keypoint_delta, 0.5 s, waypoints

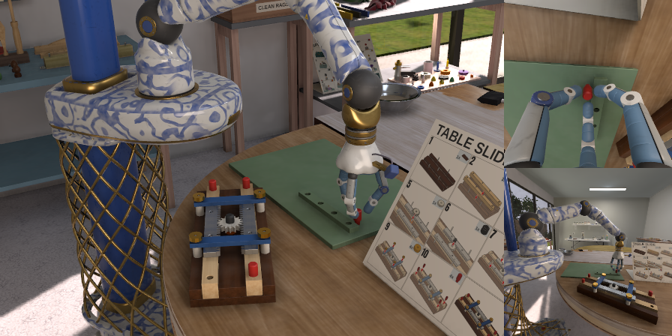R 189 613 1099, -1 100 0, -100 -1 -3, 23, tips 0 -20 147, 17 9 146, -17 10 146. Base. Camera 1426, -2 42 91, 100 4 0

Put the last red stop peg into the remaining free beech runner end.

R500510500500501501500501501t500500500i500499499m500500500
